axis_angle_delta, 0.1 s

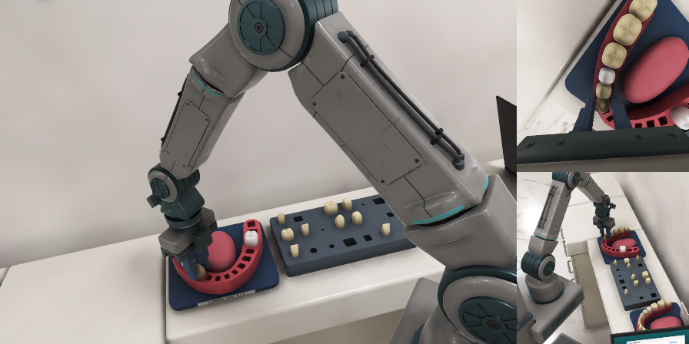R 559 26 67, 1 0 -100, 3 -100 0, 26. Base. Camera 78 379 627, 54 -66 -52, -81 -58 -11

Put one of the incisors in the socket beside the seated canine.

position: -0.1 -0.1 2.5
base: 0.0 0.0 0.0
